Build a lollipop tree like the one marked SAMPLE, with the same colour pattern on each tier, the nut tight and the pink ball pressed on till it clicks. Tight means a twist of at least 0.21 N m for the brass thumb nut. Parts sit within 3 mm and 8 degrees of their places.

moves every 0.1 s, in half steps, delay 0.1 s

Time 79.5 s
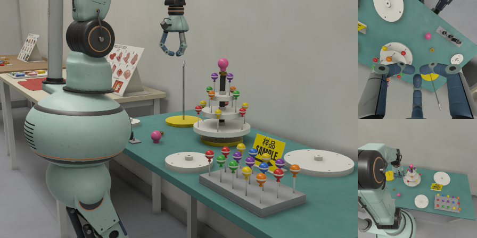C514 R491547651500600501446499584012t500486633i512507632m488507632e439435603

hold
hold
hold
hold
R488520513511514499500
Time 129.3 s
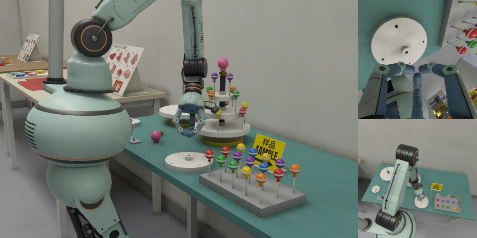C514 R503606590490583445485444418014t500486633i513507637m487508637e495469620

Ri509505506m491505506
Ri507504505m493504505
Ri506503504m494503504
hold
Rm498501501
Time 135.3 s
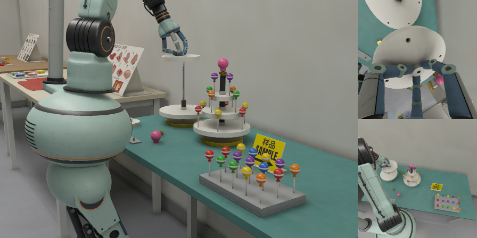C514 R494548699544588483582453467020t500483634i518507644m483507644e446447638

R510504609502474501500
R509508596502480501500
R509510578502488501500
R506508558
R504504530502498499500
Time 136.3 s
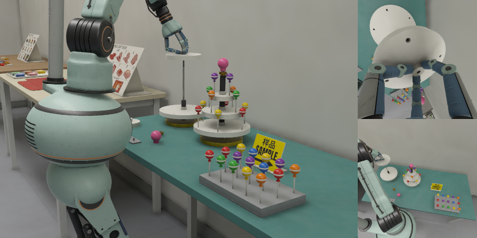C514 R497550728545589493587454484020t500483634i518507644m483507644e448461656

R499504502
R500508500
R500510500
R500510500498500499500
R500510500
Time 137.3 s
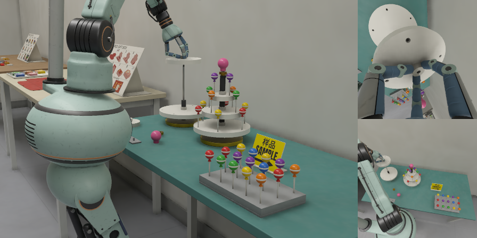C514 R497555728546589492587454484020t500483634i518507644m483507644e448463658

hold
hold
R500506500
R500514500
R500520500
R498524499
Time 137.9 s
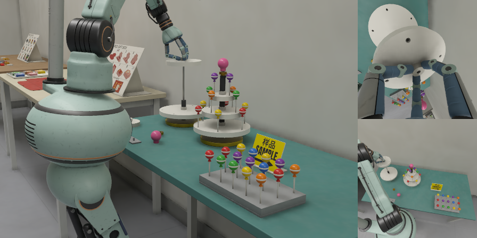C514 R497557728546589492587454484020t500483634i518507644m483507644e449464658

R498528499501500498500
R498530499501500496500
R498534499
R498540499499500496500
R498548501
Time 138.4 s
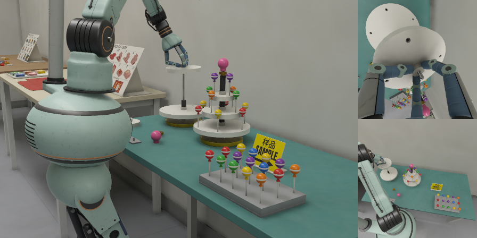C514 R497565728547588493586452484020t500483634i518507644m483507644e449466661

R498554501499498496500
R498558499
R498556501500500500500
R498554501
R498554499
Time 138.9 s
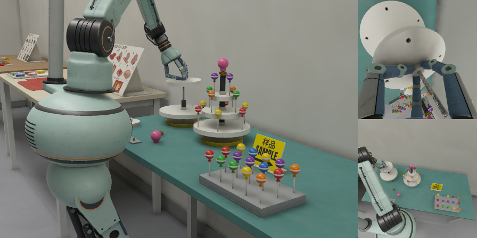C514 R497580728550586492585450484020t500484633i517507644m483507644e450474667

R498556499
R500554500
R498542499
R498528499
R498516499
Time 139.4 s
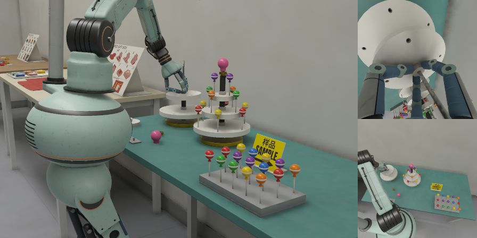C514 R497595728549587492585450484020t500484633i518507644m483507644e451482672

R498508499
hold
hold
hold
Rt500500501i509505498m491505498
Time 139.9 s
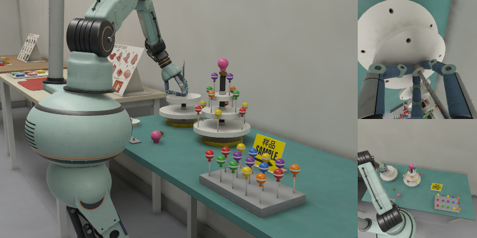C514 R497597728550586492585450484020t500484633i518507644m483507644e452484672

Rt500500501i508505498m492505498
Rt500500499i508505498m492504498
R500500500t500500499i511506499m489506500
Ri506504502m493504502
Ri502503504m497503504
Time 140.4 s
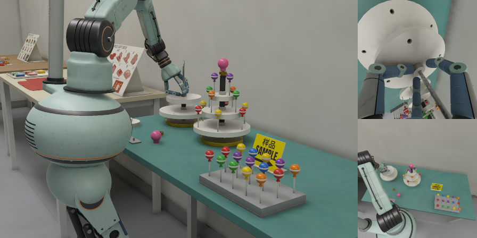C514 R496597728550586492585450484037t500484633i529514642m472514642e451484672

Ri498501504m501501504
hold
Rm502500501
hold
hold
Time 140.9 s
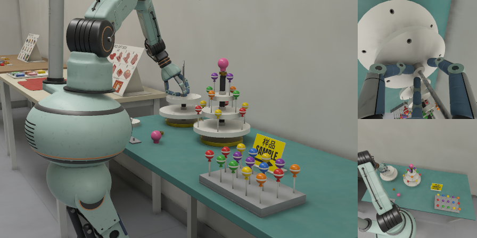C514 R496597728549587492585450484038t500484633i528516646m472516646e451484672

hold
R489486503
R477472506
R465458506
R455450505
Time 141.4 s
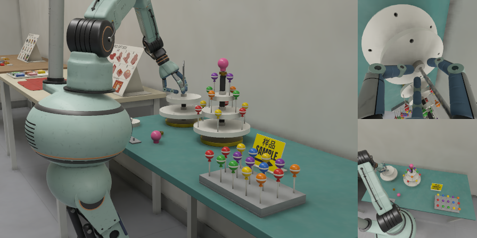C514 R493593729549587492585450484038t500484633i528516646m472516646e450482672

R440446497
R427450485500502500500
R420476460500506500500
R417506434498508499500
R421526423498508501500
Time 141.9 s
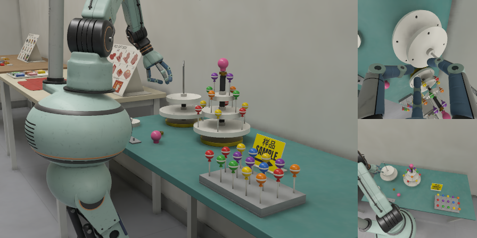C514 R474583723550586491584450482038t500484633i528516646m472516646e440470667

R426536418499508502500
R431544415499508502500
R434546414498508501500
R434546414498508501500
R434546414499510502500
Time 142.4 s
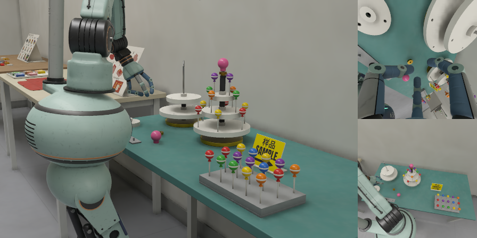C514 R455594699549586487583449476038t500484633i528516646m472516646e431465664

R435546416499510502500
R438544421498508501500
R444540429498506501500
R452536438
R464528452499502502500
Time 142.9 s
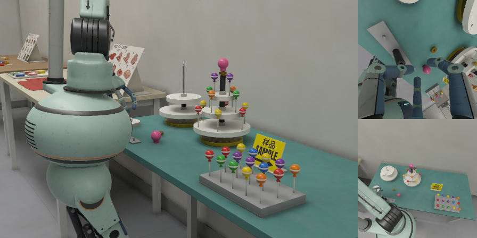C514 R438606677548586483581449471038t500484633i528516646m472516646e420468666

R473522463499502502500
R485512479
hold
R500500500
R500500500
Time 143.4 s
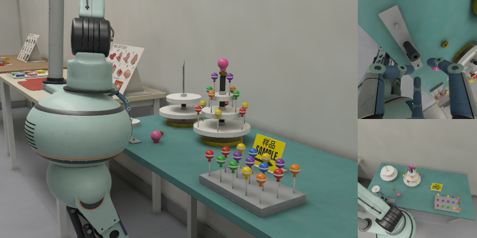C514 R434609671547586483581450470038t500484633i528516646m472516646e414471668

R501504498
R504528495
R505552491
R504556493500502500500
R501546498
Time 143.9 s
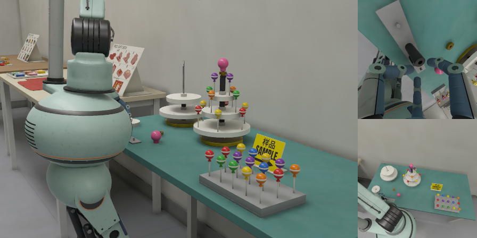C514 R434617669547586482581449470038t500484633i528516646m472516646e414476671

R500530500
R501518498
R500508500
hold
hold
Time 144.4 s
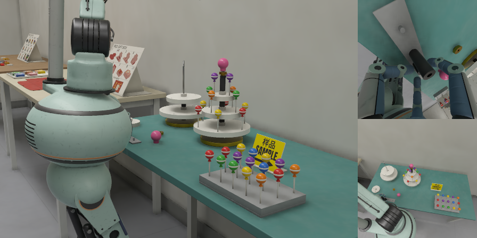C514 R434623669547586482581450470038t500484633i528516646m472516646e413483675

hold
Ri492496502m508495502
hold
Ri491495501m509495501
Ri489494499m511494499
Ri488493498m512493498
Ri488493497m513493497
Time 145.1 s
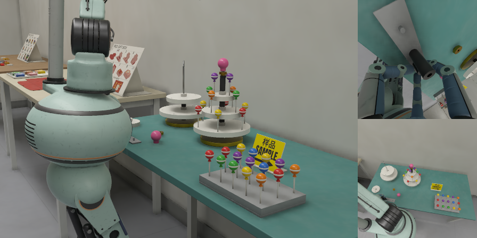C514 R434623669547586482581450470021t500484633i517510648m483509648e413483675

Ri486493496m515493495
Ri485494495
Rm514496494
Ri485496494
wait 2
R500488500
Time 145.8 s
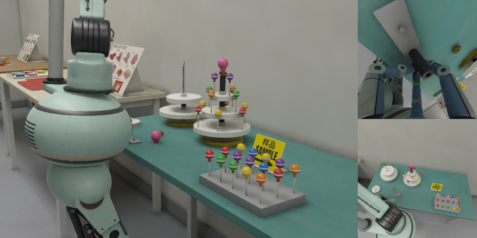C514 R434623669547586482581450470018t500484633i516507649m484506649e413483675

R501468502
R508448507
R518436511500498500500
R535428523500496500500
R552424536498496499500
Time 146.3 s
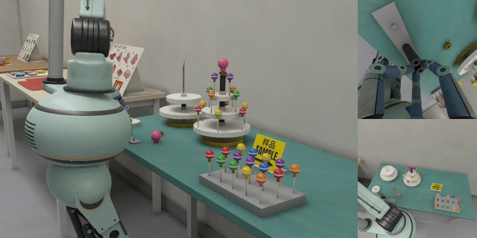C514 R436612671547587483581450470018t500484633i516505649m484505649e416473670

R563422548498496499500
R569422556501494498500
R567422561501494498500
R566422565499494498500
R564426567499494498500
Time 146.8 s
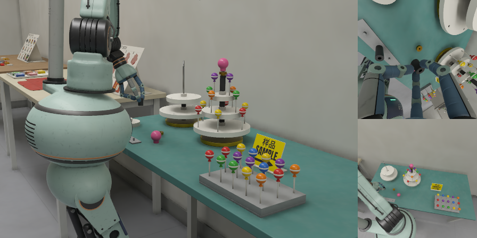C514 R453591684547587485583450474018t500484633i516505649m484505649e430458657

R563426569499494498500
R566424567501494498500
R566426565501494498500
R566426565501494496500
R566426565499494496500
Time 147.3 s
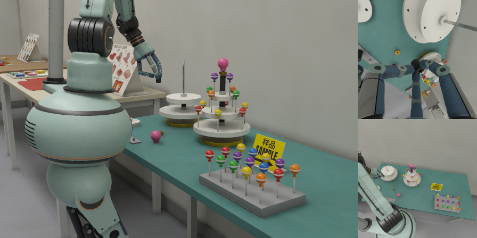C514 R470570703548587487584450479018t500484633i516505649m484505649e437454651

R564428565499494498500
R562432564501494498500
R560446559501494498500
R555462554
R545478546501498498500
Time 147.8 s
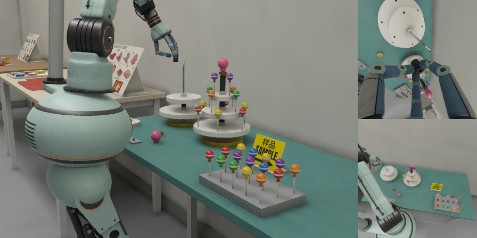C514 R488551721550586490585449484017t500484633i516505649m484505649e443456653

R535490535
R520496518
R507498506
hold
hold
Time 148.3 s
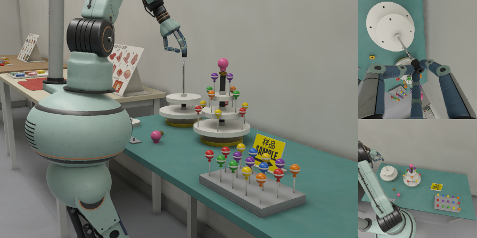C514 R496548729550586490584449485017t500484633i516505649m484505649e446461657

hold
R496504499505504497500
R494508500507508496500
R494510500505508497500
R498510501
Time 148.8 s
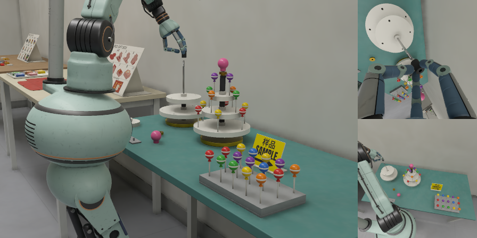C514 R495549729552585491583448480017t500484633i516505649m484505649e446461657

R499512502
R500512500
R500512500
R500510500
R500510500
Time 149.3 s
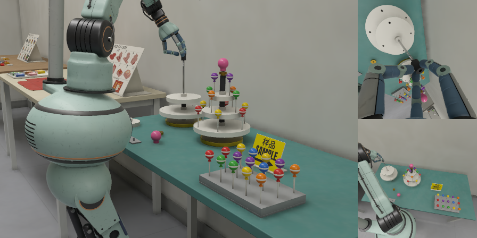C514 R495552729552585491582448479017t500484633i516505649m484505649e446462658

R500512500
R500512500
R500510500
hold
R500502500
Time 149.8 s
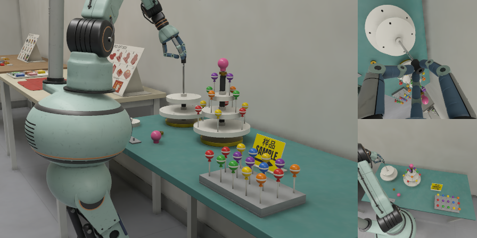C514 R495555729552585491582448479017t500484633i516504649m484505649e446463659

hold
hold
R500508500
R500516500502502501500
R500522500
R500524500
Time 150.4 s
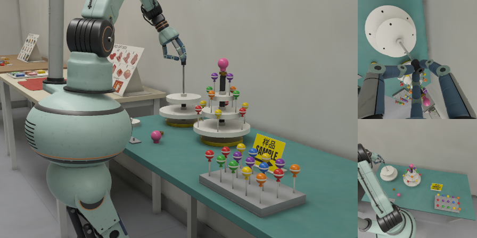C514 R495557729552585491582448477017t500484633i516504649m484505649e446464659

R500528500
R500532500
R500534500
R500540500
R500548500
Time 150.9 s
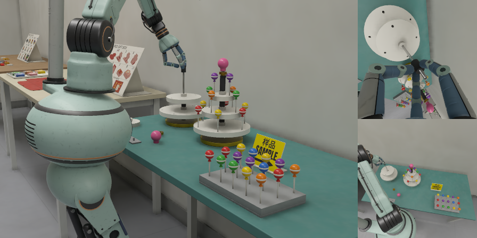C514 R495566729552585491582448477017t500484633i516504649m484505649e447467662

R500552500
R500554500
R500554500
R500554500
R500552500
